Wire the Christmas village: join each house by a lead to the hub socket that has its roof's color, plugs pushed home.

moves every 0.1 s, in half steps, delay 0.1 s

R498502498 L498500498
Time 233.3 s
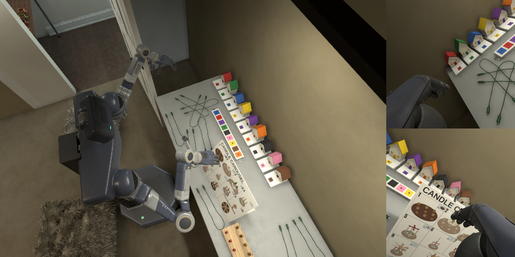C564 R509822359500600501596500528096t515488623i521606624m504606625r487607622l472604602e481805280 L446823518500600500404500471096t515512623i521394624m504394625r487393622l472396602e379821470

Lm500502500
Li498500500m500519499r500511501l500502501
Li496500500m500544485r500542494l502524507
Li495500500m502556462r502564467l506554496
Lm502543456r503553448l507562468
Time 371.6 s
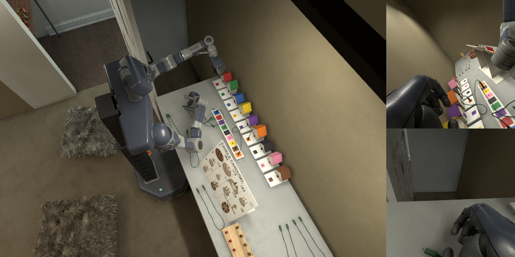C564 R480883496453588505511500599012t517528607i517566608m507544574r490540566l479539559e491846391 L532832511519587453467550580012t518472606i518435607m507456575r490459566l479461559e449817528

R474534498
R466554499500502500500
R466568499500504498500e482510495
R474568498500504498500e486508497
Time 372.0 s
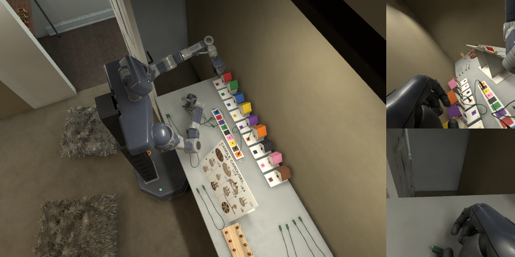C564 R474893497453588505512501599012t517528607i517566608m507544574r490540566l479539559e487848390 L532832511519587454467550580012t518472606i518435607m507456575r490459566l479461559e449817528

R484560499e488506501
R492546499e492502503
R498530496e496500502
R500516498
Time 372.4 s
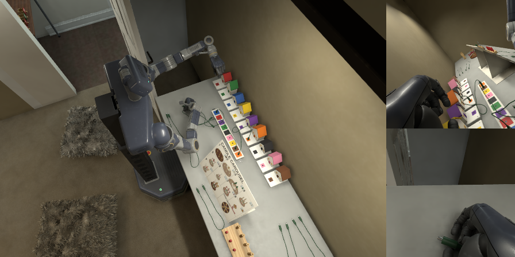C564 R472903497453588506513501599012t517528606i517566607m507544574r490540566l479539559e485849391 L532832511519587454467550580012t518472606i518435607m507456575r490459566l479461559e449817528

hold
Rt500501500
Ri500500501
hold
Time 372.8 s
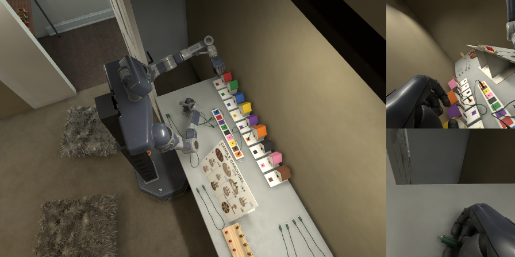C564 R472903497453588506513500599012t518528606i518565607m507544574r490540566l479539559e485849391 L532832511519587454467550580012t518472606i518435607m507456575r490459566l479461559e449817528

hold
R498506496t499503500i500498501
R498506496500500500500t499505501i500496501
hold
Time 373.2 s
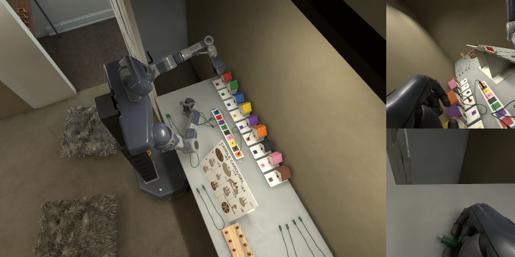C564 R472903497454588506513500599009t518530606i518564608m507544574r490540566l479539559e485849391 L532832511519587454467550580012t518472606i518435607m507456575r490459566l479461559e449817528

Rt500504500i501495500
R498504496i501495500
Ri500495500
Rt499502500i500495500
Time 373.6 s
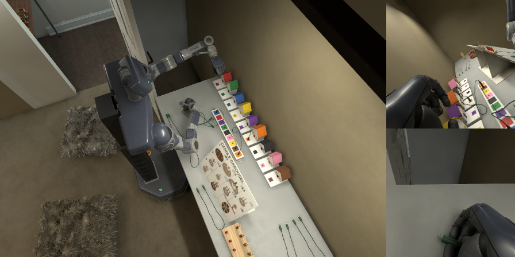C564 R472903497453588506513500599003t518533606i519558608m507544574r490540566l479539559e485849391 L532832511519587454467550580012t518472606i518435607m507456575r490459566l479461559e449817528

R500506496t500500499i500498499
R500506496t500504498i501496498m500500498r500500498l500500499
Rt500507497i501493497m500500497r500500497l500500497
R500504496i501493497
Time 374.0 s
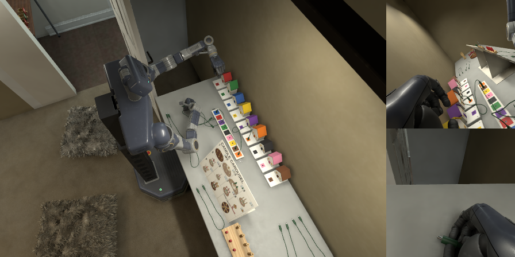C564 R472904497454588506513500599002t518534606i519556607m507544573r490540564l479539558e485849391 L532832511519587454467550580012t518472606i518435607m507456575r490459566l479461559e449817528

Rm500500497r500500497
Rt500507497m500500497r500500497l501501498
Rm500500497l501501498
Ri501493497m500500497r500500497l501501498
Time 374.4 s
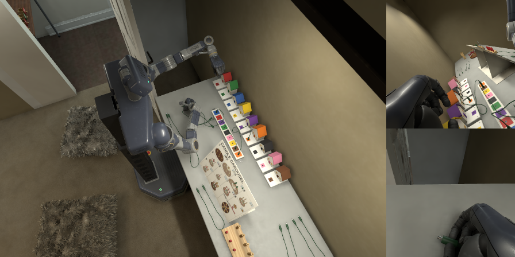C564 R472903497453588506513500599001t518534606i519556607m507544569r490540561l479540555e485849391 L532832511519587454467550580012t518472606i518435607m507456575r490459566l479461559e449817528

R500500498m500500497l500500498
R502474500m500500497r500501497l500500498
R502440504i501494497m500500497l500500498
R505404510504502500500t501504498i501496498m500500497r500501498
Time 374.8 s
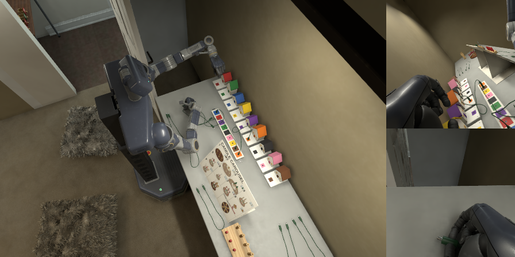C564 R472897497454588506513500599001t517534606i519556608m507544566r490541558l479541553e486849391 L532832511519587453467550580012t518472606i518435607m507456575r490459566l479461559e449817528

R505380512504504498500t501503499r499501499l500501499
R507370510506504498500t501504498r499502500
R511370507508504495500t500505498i501495498r499502500e537474513
R520374500512506493500t500506497i501494497m500501500r500501499
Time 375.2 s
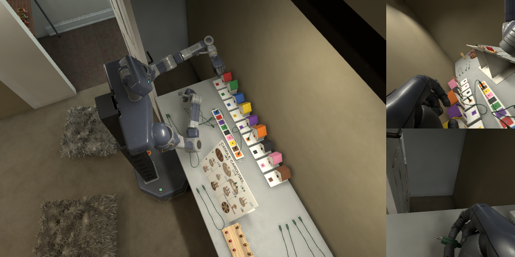C564 R474870500456589512516495599001t518534606i519556608m507544564r490542557l478541552e491845392 L532832511519587454467550580012t518472606i518435607m507456575r490459566l479461559e449817528

R530376494517508491500t500505498r500501499
R541380485523510488500t500504498i500495498
R550386478529512484500t501505498
R562400471530512478500t501506497i501494497
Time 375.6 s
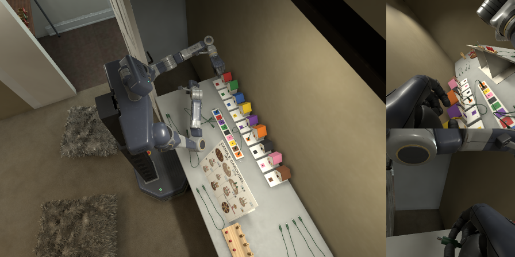C564 R483843498467589530522477595002t517534606i518556608m507545564r490543557l478542552e496843390 L532832511519586453467550580012t518472606i518435607m507456575r490459566l479461559e449817528

R576418466532512471500i501493496m500500499e513500463
R587454461531508465500t501507497r500500499l500500499e500510448
R595490459529506460500i502493496e483520439
R595526463521502454500
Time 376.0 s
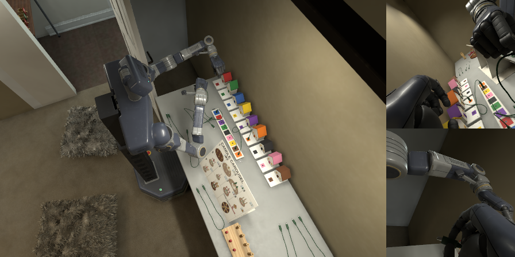C564 R503831491493585551519451585001t518534606i519556608m507545563r490543556l478542551e494846379 L532832511519587454467550580012t518472606i518435607m507456575r490459566l479461559e449817528

R592552469510500453500t501504498i501496498
R591564479498500452500m500500501l500500501
R591566487488500451500m500500502r500500501
R588564497480504449500m500499502r500500502l501499502
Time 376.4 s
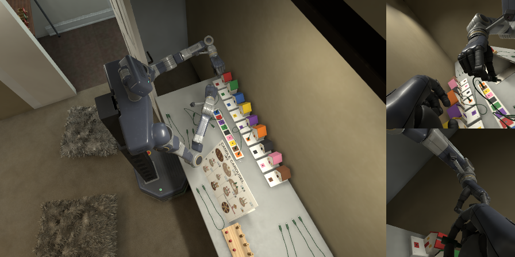C564 R525843486523583551500447585002t518534606i519556608m507545564r490543556l478542551e492848371 L532832511519587454467550580012t518472606i518435607m507456575r490459566l479461559e449817528

R585564506474508448500
R577564516468512448500i501495497l501500501
R572562523466516450500t500505498i501494497m500500499r500500499l500501500
R564560529466520454500t500506497l500501499
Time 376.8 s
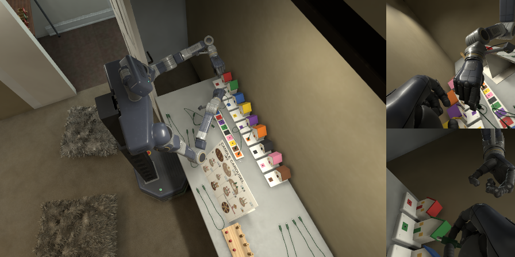C564 R544857488557577529492470595001t518534606i519556608m507544565r490543558l478541553e496845377 L532832511519587454467550580012t518472606i518435607m507456575r490459566l479461559e449817528

R557560532467524456500t500507497i501493496
R549560534469526460500t501508497m500501499r500501499l500500499
R541558535475528464500
R526552526484520473500
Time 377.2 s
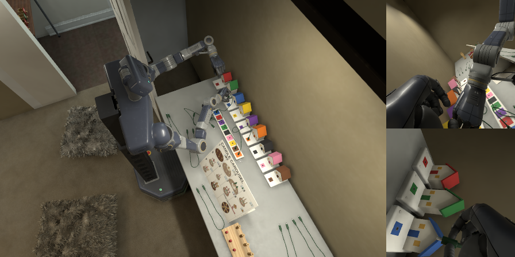C564 R557870494580560499505495600001t518534606i519556608m507545563r490543557l478542551e496842393 L532832511519587454467550580012t518472606i518435607m507456575r490459566l479461559e449817528

R511542513493512485500r500500499
R502524504498506494500
Rt501505498i501494497
R498502498t500503498i500496498
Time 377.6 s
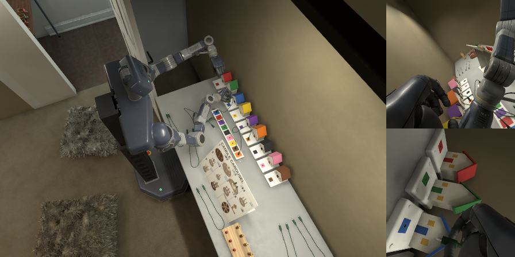C564 R559876496583555492510499599001t518534607i519556608m507545563r490543556l478542551e494840399 L532832511519587454467550580012t518472606i518435607m507456575r490459566l479461559e449817528

Rm500499501r500499501l501500501
R498504498m500499502r500499502
R498520498l501499502
R500542500
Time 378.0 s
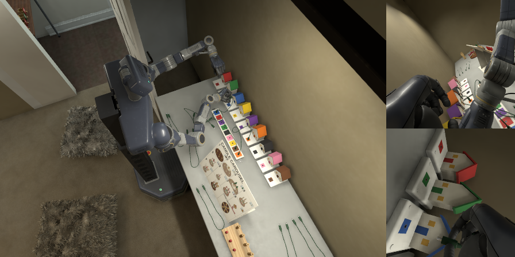C564 R559877496583555492510499599001t518534606i518556608m507544565r490542558l479541552e494841399 L532832511519587453467550580012t518472606i518435607m507456575r490459566l479461559e449817528

R500556500500500498500
R500558500
R498550498
R498532498
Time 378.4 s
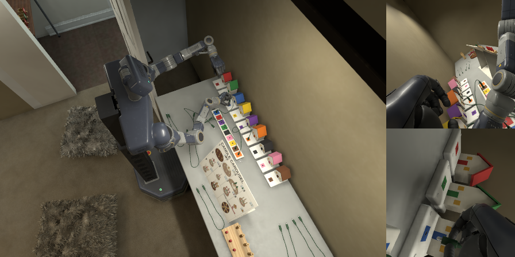C564 R559889496584554492511499599001t518534606i518556608m507544565r490542558l479541553e492840402 L532832511519587454467550580012t518472606i518435607m507456575r490459566l479461559e449817528

R498516498
R500506498
hold
hold
R500502500
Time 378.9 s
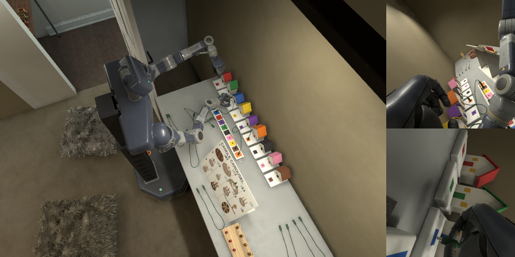C564 R559891496584554492510499599001t518534606i518556608m507544565r490542558l479541553e492840403 L532832511519587454467550580012t518472606i518435607m507456575r490459566l479461559e449817528

R502504500
R500508500
R500508498
R500506498
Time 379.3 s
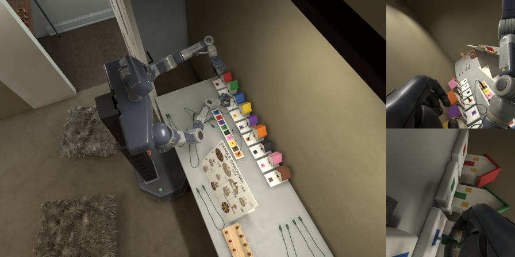C564 R559892496584554492510499599001t518534606i518556608m507544565r490542558l479541553e492840404 L532832511519587454467550580012t518472606i518435607m507456575r490459566l479461559e449817528

R500508498
hold
Rm500500501
Rt501504499i501495497
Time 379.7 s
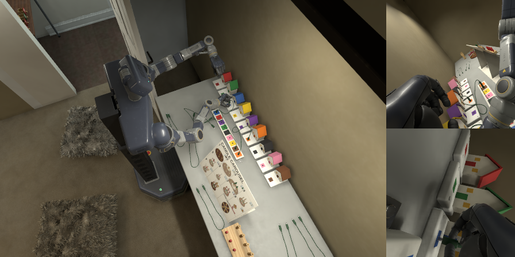C564 R559893497584554492510499599001t517534606i518556608m507544565r490542558l479541553e492840404 L532832511519587454467550580012t518472606i518435607m507456575r490459566l479461559e449817528

Rt501505498i501494496m500500499r500500499l500501499
R498504496502500502500t502506498i502493496r500501498
R496504494509500511500t502507497m500501498
R496504494514498523500i502492496l500500499
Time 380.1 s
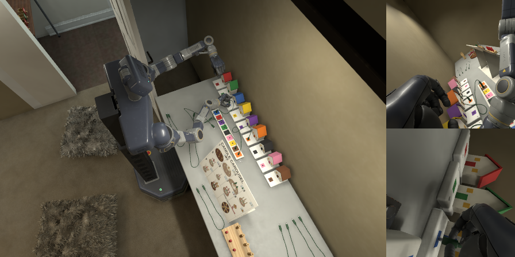C564 R559893497583556493510498599001t517534606i519556608m507544564r490543557l478541552e492840403 L532832511519587454467550580012t518472606i518435607m507456575r490459566l479461559e449817528

R495504492516498527500m500501499
R493506492516498527500i500492496
R494506494512498521500
R496506494509498513500
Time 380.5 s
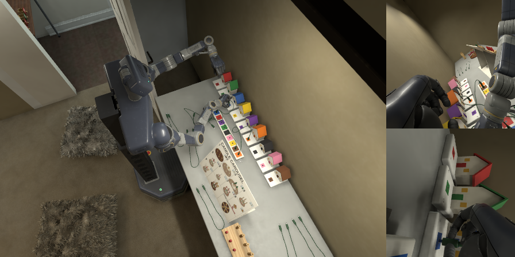C564 R558893496571570501510488599002t517534606i519556608m507545563r490543556l478541551e493842398 L532832511519587454467550580012t518472606i518435607m507456575r490459566l479461559e449817528

R496504496505500508500
Rt501508496m500500499
hold
hold
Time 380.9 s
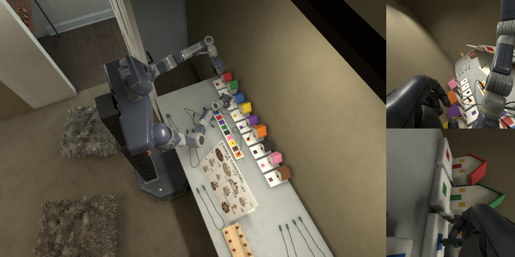C564 R558893496568573503511485598002t517534606i518556609m507545563r490543556l478541551e493842397 L532832511519587454467550580012t518472606i518435607m507456575r490459566l479461559e449817528

R496506496t502515492i503486491m500499502r499500501l501500501
Rt503524485i505478483
R496506496t505528480i507474478m500500501
R496508498t505528479i507473477
